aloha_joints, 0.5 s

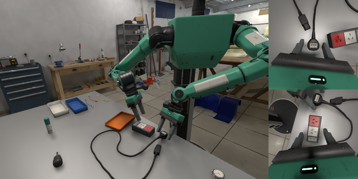R joints -29 46 17 130 64 -85 -51, 344 -376 101, 16 32 -93, 94 -34 5, 66. L joints 75 -12 -118 87 -135 49 -114, 423 -268 39, 26 -42 -87, -84 -54 1, 61. Torso joints 780. Camera 988 -386 481, -94 -3 -34, -1 100 -5
[1.304, -0.209, -2.056, 1.524, -2.358, 0.848, -1.995, 0.55, -0.505, 0.809, 0.300, 2.276, 1.119, -1.484, -0.896, 0.60, 0.780]

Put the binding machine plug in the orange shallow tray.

[1.433, -0.125, -1.984, 1.737, -2.301, 0.938, -1.958, 0.55, -0.163, 0.922, -0.073, 2.274, 1.061, -1.609, -0.989, 0.60, 0.779]
